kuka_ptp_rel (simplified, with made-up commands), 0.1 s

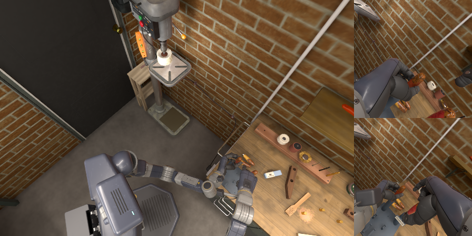R joints 30 91 -56 80 82 -67 3, 598 -42 267, 24 25 -94, 66 67 34, 47, tips 15 4 124, 15 89 125, 6 43 74, -10 40 66, -22 39 60. L joints -22 44 -21 79 -60 -80 143, 658 40 180, 98 -15 -14, -15 -99 -1, 14, tips 15 -32 124, 17 -60 125, 4 -61 126, -13 -62 122, -27 -56 109. Torso joints 518. Base. Camera 252 -101 1295, 14 41 -90, 93 -36 -1

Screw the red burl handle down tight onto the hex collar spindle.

R: GRIP(47.3)
L: PTP_REL {A1 0.68, A2 -0.66, A3 0.05, A4 1.13, A5 1.06, A6 1.55, A7 -0.96}
L: GRIP(0.0)
